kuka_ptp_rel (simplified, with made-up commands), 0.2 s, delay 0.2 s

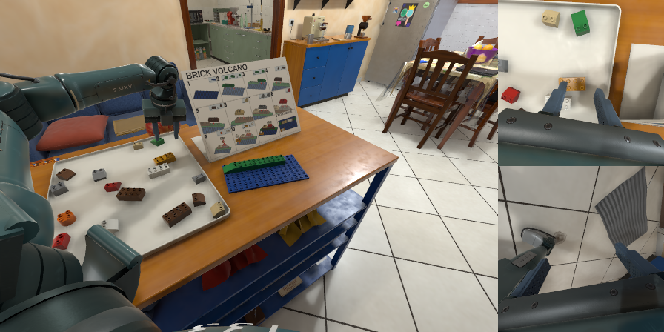R joints 27 51 -123 85 -126 31 -68, 6 -339 481, -43 0 -90, -69 -64 33, 110. L joints 110 72 -112 80 -101 89 62, 468 561 960, 4 30 -95, 81 -57 -15, 46. Torso joints 355. Base. Head 30 39. Camera 103 43 1295, 67 39 -63, 50 -86 0

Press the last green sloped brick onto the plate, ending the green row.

R: PTP_REL {A1 0.02, A2 0.06, A3 0.01, A4 0.11, A5 -0.09, A6 0.06, A7 0.08}
L: PTP_REL {A1 -3.19, A2 -6.12, A3 -1.55, A4 -16.50, A5 3.40, A6 -4.84, A7 -0.68}
